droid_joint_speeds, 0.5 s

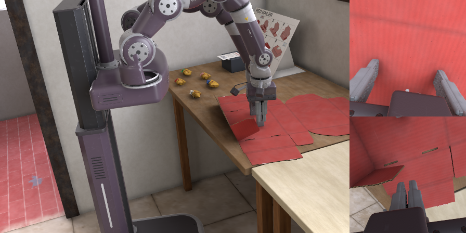R joints -5 41 26 91 2 22 -80, 451 -150 102, -1 1 -100, 99 -11 -2, 7. L joints -22 64 19 72 -1 24 23, 478 19 15, 1 0 -100, 0 -100 0, 94. Torso joints 774. Base. Camera 122 -1425 754, 2 90 -43, 99 -8 -11

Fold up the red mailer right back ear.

[0.27, 0.65, -0.33, -0.80, -0.05, 0.49, 0.46, 0.91, 0.00, 0.00, 0.00, 0.00, 0.00, 0.00, 0.00, 0.00, 0.000, 0.000, 0.000, 0.000]
